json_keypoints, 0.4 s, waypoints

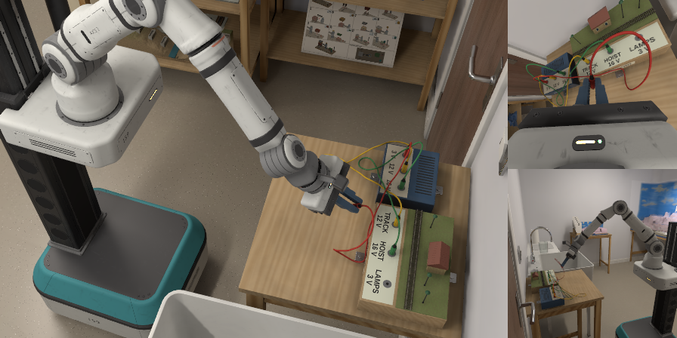R 748 -114 138, 64 25 -73, -10 -91 -40, 10. Base. Camera 792 -867 1175, -20 58 -79, 94 33 0
{"arm": {"points": [671.3, -144.1, 225.9, 749.4, -100.9, 144.4, 746.4, -127.9, 132.5]}, "base": [0.0, 0.0, 0.000]}

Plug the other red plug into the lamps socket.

{"arm": {"points": [714.2, -224.8, 207.8, 801.9, -173.1, 143.5, 807.6, -191.8, 139.2]}}
